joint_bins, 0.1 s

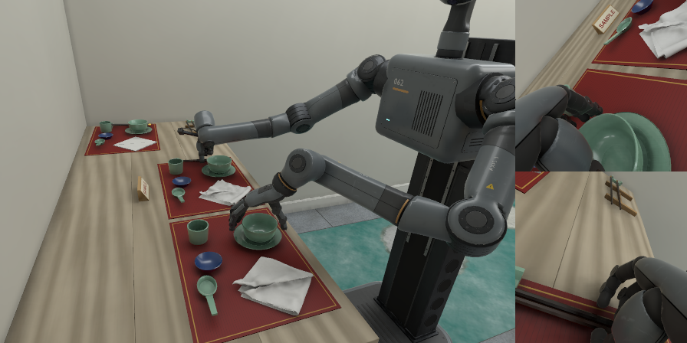R joints 36 34 -9 45 0 -89 105, 587 -579 789, 5 0 -100, -34 -94 -2, 13, tips 17 26 108, 26 66 109, 6 44 74, -13 41 65. L joints 37 31 -57 104 25 -66 40, 556 -19 831, 0 0 -100, -86 51 0, 96, tips 17 21 118, 29 -107 123, 6 -112 122, -18 -112 119. Torso joints 639. Base. Camera 838 638 1319, -35 -84 -42, -93 36 5

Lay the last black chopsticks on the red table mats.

128 128 128 128 128 128 128 34 128 128 128 128 128 128 128 128 128 128 128 128 128 128 128 128 128 128 128 254 128 128 128 128 128 128 128 128 128 128 128 128 128 128 128 128
